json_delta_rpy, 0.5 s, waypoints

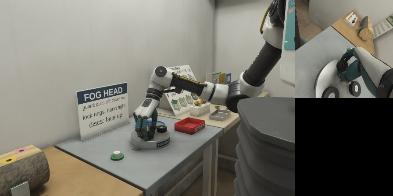R 440 -304 915, 0 0 -100, 39 92 0, 41, tips 15 18 124, 24 74 126, 6 74 125, -10 42 57, -22 42 51. Camera 228 472 1234, 26 -94 -21, -97 -26 -3

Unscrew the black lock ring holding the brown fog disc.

{"arm": {"position": {"x": -0.4, "y": 0.3, "z": 0.3}, "rotation": {"roll": -0.1, "pitch": -0.5, "yaw": -61.4}, "grip": 0.48, "thumb": {"thumb_x": 0.2, "thumb_y": -1.9, "thumb_z": 0.0}, "index": {"index_x": 0.0, "index_y": 3.4, "index_z": 0.0}, "middle": {"middle_x": 0.0, "middle_y": 3.7, "middle_z": 0.0}, "ring": {"ring_x": 0.1, "ring_y": -1.6, "ring_z": 5.9}, "little": {"little_x": 1.2, "little_y": -2.5, "little_z": 7.3}}}
